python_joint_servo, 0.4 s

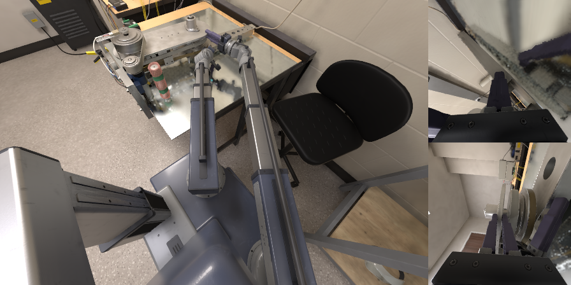R joints -54 226 226 -83 50 -4, 489 753 865, -24 97 10, -3 9 -100, 10. L joints 55 64 83 37 -26 20, 533 761 758, 73 59 -35, -55 19 -81, 0. Torso joints 353. Camera -3 51 1283, 27 36 -89, 80 -61 0
right.servo_j([-0.948, 0.226, 0.226, -1.444, 0.871, -0.073])
right.gripper.move(0.010)
left.servo_j([0.968, 0.064, 0.083, 0.648, -0.460, 0.348])
left.gripper.move(0.000)
torso.move(0.353)

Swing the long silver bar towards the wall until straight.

right.servo_j([-0.948, 0.225, 0.225, -1.432, 0.874, -0.094])
right.gripper.move(0.022)
left.servo_j([0.971, 0.054, 0.074, 0.648, -0.460, 0.347])
